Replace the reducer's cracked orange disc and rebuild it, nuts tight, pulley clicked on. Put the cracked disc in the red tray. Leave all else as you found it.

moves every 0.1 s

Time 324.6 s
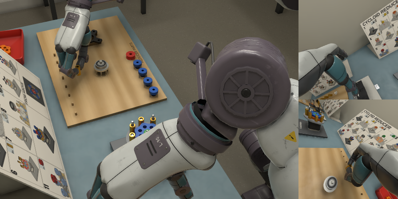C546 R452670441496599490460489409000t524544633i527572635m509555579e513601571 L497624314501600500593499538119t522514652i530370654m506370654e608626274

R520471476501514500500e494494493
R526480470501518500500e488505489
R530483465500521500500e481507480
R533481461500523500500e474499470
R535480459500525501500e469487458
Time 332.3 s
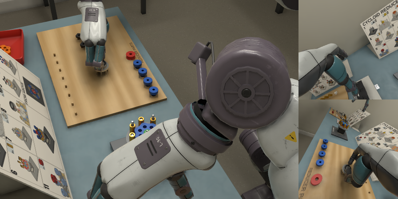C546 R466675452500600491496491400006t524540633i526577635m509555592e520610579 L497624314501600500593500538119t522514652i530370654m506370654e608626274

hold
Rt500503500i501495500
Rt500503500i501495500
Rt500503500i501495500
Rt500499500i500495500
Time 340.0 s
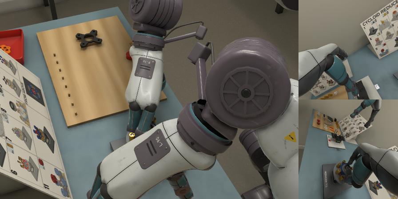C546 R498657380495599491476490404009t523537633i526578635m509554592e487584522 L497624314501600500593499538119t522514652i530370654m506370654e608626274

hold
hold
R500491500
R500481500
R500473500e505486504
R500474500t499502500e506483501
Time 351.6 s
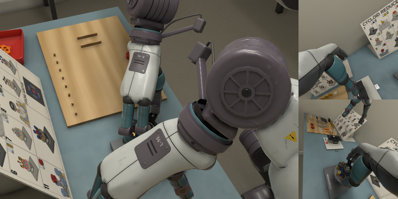C546 R499655381506599490463493407077t521509653i534608655m509606654e486588524 L497624314501600500593500538119t522514652i530370654m506370654e608626274

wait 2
R500502500
Rt500511500i498495500m501494500
Rt500504500i499498500m500498500
Rt500499500i500501500m500501500
hold
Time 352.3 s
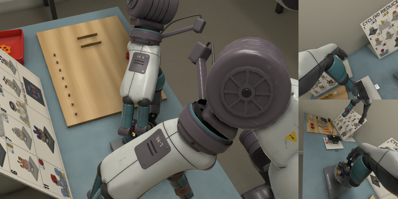C546 R499655381506599490463493407078t522509653i534608655m508606654e486588524 L497624314501600500593500538119t522514652i530370654m506370654e608626274

Rt500499500i500501500m500501500
Rt500499500i500501500
Rt500497500i500503500m500503500
Rt500493500i499507500m501508500
Rt500492500i499508500m501509500
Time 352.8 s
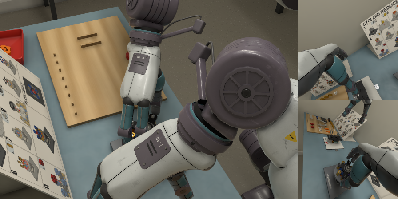C546 R499655381506599490463493407087t522504653i534613655m509611654e486589524 L497624314501600500593500538119t522514652i530370654m506370654e608626274

Rt500495500i500504500
Rm500502500
Ri500499500
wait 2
R500497500
R500493500
R500490500
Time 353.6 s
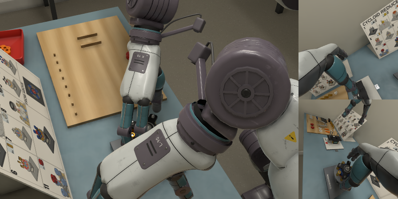C546 R499654381506599490463493407097t521499653i534616655m509617654e486588524 L497624314501600500593499538119t522514652i530370654m506370654e608626274

R500488500
R500485501500499500500e503491504
R500482504500496500500t500503500i500499500m500498500e505489507
R501485513501488500500t500506500i500495500m500494500
R501491523501481501500t500509500i500492500m500491500
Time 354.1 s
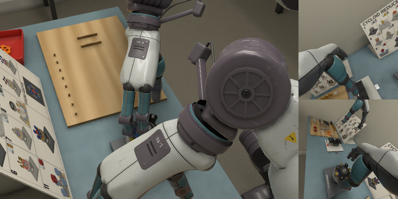C546 R499646383506599491471493405093t522502653i534615655m509615654e488584527 L497624314501600500593500538119t522514652i530370654m506370654e608626274

R501497529501476501500t500510500i500490500m500490500
R502500531501474501500t500511500i500489500m500490500
R502501531502473501500t500511500i500489500m500489500
R502501530502472501500t500511500i500489500m500489500e504519517
R502501530502472500500t500510500i500489500m500489500e503517513
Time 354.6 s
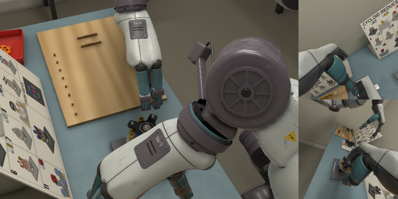C546 R500646399505600496516495401059t522518653i534598655m509598654e491594539 L497624314501600500593500538119t522514652i530370654m506370654e608626274

R503502531502473501500t500509500i500489500m500489500e503516512
R503506531502473501500t500509500i500489500m500489500e502514509
R503510531502473501500t500509500i500495500m500495500
R502514528501475501500t500503500i500495500m500495500
R502519526501477501500t500503500
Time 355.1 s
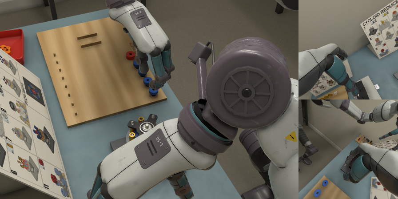C546 R501649415503600499560497420034t522531653i534585655m509585654e493602545 L497624314501600500593500538119t522514652i530370654m506370654e608626274

R503523525501479501500t499500500i500499500m500499500
R503525523501480501500t500506499i500497499m500498499e500512501
R502526521501481501500t500502500i500499500m500499500e500509501
R502525519501483501500t500503500i500498500m500498500e500510501
R502524517501485501500t500506498i499497499m500497499e500509501
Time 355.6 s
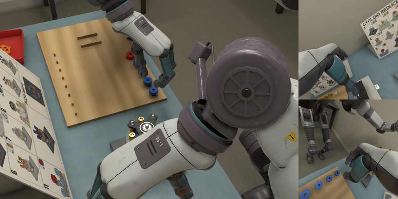C546 R502661426501600499583499445027t522534653i534581655m509582654e494609547 L497624314501600500593500538119t522514652i530370654m506370654e608626274

R502522515501488501500t500499500i500501500m500501500
R501518510501492500500
R501516505501495500500t500496501
R500512502
R500509501
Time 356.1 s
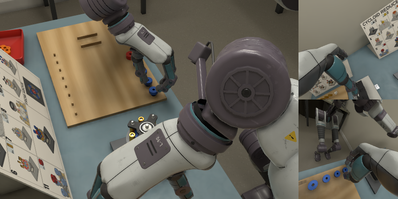C546 R503670431500600500590500457029t522533653i534582655m509582654e494613547 L497624314501600500593500538119t522514652i530370654m506370654e608626274

hold
hold
R500500500
hold
R500501499
R501506499
